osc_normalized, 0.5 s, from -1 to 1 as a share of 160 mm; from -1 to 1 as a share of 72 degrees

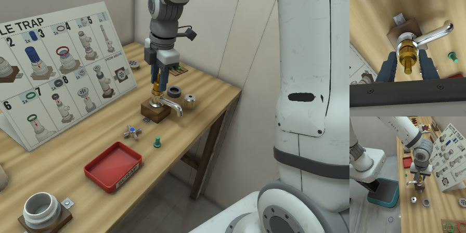R 557 -53 941, 0 0 -100, -100 -2 0, 36. Camera 51 268 1332, 59 -47 -65, -53 -84 12

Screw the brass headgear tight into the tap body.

[0.001, -0.001, 0.000, 0.000, -0.001, 0.812, 0.35]
